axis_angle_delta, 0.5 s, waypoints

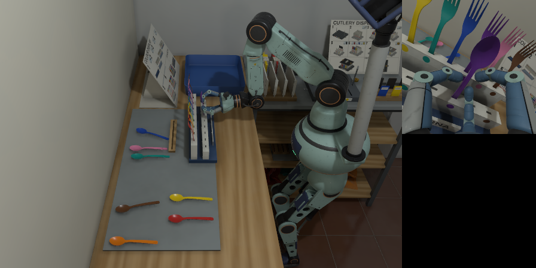R 514 -115 969, 99 8 -12, 8 -100 1, 25, tips 0 -21 132, 18 10 133, -18 10 132. Base. Camera 531 1266 1973, -1 -76 -65, -100 0 2

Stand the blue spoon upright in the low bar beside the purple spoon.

position: -2.5 0.4 1.4; rotation: 0.91 -0.12 0.39 5.4; gripper: 2.5; thumb: 0.0 0.0 0.0; index: 0.0 0.0 0.0; middle: 0.0 0.0 0.0
base: 0.0 0.0 0.0
